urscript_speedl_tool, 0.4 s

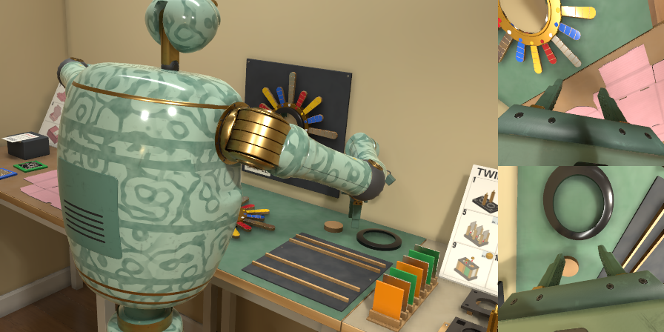R 329 614 1419, -1 100 0, -7 0 -100, 63. L -216 539 1597, 0 100 1, -99 0 -16, 67. Base. Camera 667, 1 31 95, 100 -5 0

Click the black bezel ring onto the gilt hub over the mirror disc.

speedl(in_tool([0.163, 0.027, 0.038, 0.01, 0.00, -0.01]), a=5) # right
rq_move(109) # right
speedl(in_tool([0.000, 0.000, 0.000, 0.00, 0.00, 0.00]), a=5) # left
rq_move(99) # left
set_base([0.000, 0.000, 0.000])
